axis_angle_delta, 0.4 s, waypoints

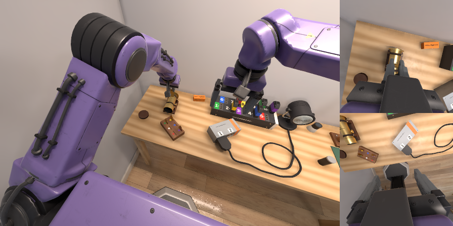R 444 -74 324, 0 0 -100, 0 -100 0, 94. L 644 184 150, 40 1 -91, 4 -100 0, 14. Camera 121 23 651, 57 19 -80, 31 -95 0

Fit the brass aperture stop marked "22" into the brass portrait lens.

right position: 0.0 0.0 0.0
left position: 0.0 0.0 -1.2; rotation: 0.26 -0.78 0.56 0.3; gripper: 0.0
